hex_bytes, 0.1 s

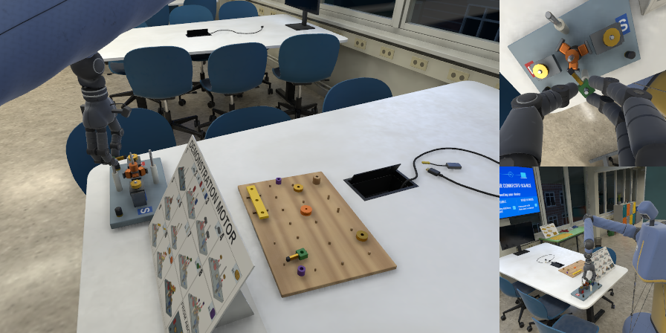R -402 508 813, -1 100 0, -15 -1 -99, 13, tips 0 -19 175, 15 18 177, -15 17 178. Base. Camera 650, 0 56 83, 100 1 0

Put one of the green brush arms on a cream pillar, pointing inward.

7FA803809800800800FFF800800800800800800800800800800800800
